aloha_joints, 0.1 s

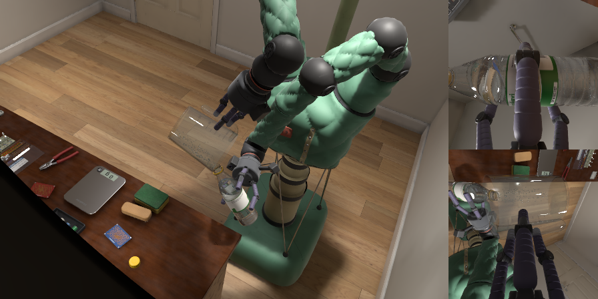R joints -26 29 8 87 -44 81 6, 537 -113 421, 6 -46 -89, 59 -70 40, 32. L joints -30 55 65 63 -138 101 67, 541 -36 162, 97 24 8, 5 11 -99, 82. Torso joints 274. Camera 1156 185 1034, -63 -29 -72, -49 87 8
[-0.526, 0.959, 1.133, 1.106, -2.412, 1.770, 1.173, 0.81, -0.457, 0.506, 0.139, 1.514, -0.769, 1.415, 0.102, 0.31, 0.274]

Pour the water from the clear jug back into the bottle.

[-0.526, 0.958, 1.133, 1.107, -2.411, 1.771, 1.172, 0.72, -0.434, 0.488, 0.132, 1.519, -0.746, 1.396, 0.068, 0.00, 0.274]
